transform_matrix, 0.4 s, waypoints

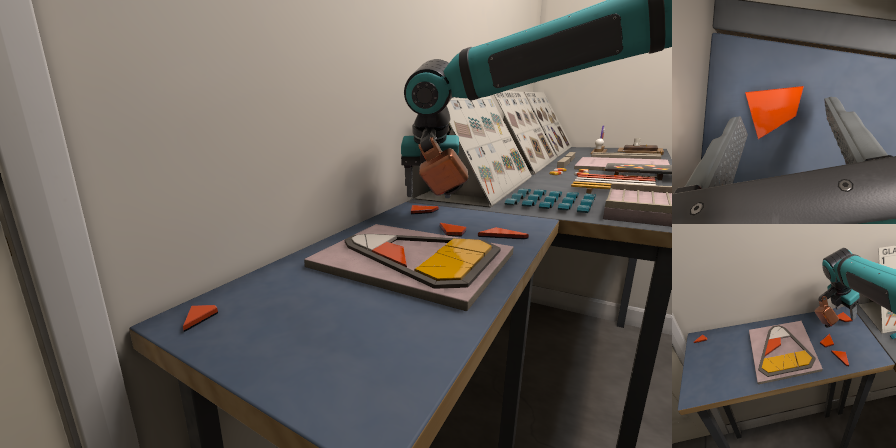R 762 174 50, 21 -26 -94, -80 -60 -2, 70. Camera 229 828 229, 77 -57 -29, -61 -79 -4
matrix: 0.563 -0.799 0.211 0.762 -0.757 -0.601 -0.256 0.174 0.331 -0.015 -0.943 0.050; gripper: 0.070

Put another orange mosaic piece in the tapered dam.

matrix: 0.584 -0.779 0.230 0.786 -0.724 -0.627 -0.288 0.157 0.368 0.002 -0.930 0.042
